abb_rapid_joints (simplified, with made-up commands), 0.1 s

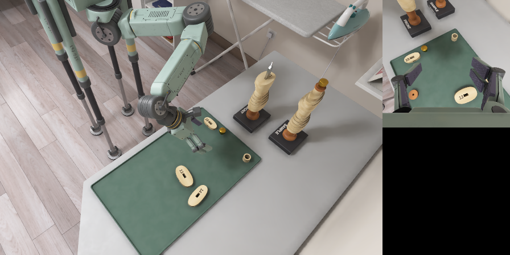R joints -39 106 96 111 110 103 -127, 763 3 151, 36 53 -76, 85 -53 3, 104. Torso joints 607. Base. Camera 1085 -377 937, -40 40 -83, 67 74 4
MoveAbsJ [-39.2,105.6,95.9,110.6,109.9,102.9,-127.4], v10, fine, tool0;
g_MoveTo 103.9;
Set_torso [607.4];
Set_base [0.0,0.0,0.0];

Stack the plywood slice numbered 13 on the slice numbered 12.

MoveAbsJ [-27.0,106.0,102.4,100.0,104.4,103.8,-136.8], v500, fine, tool0;
Set_base [-0.1,0.0,0.0];
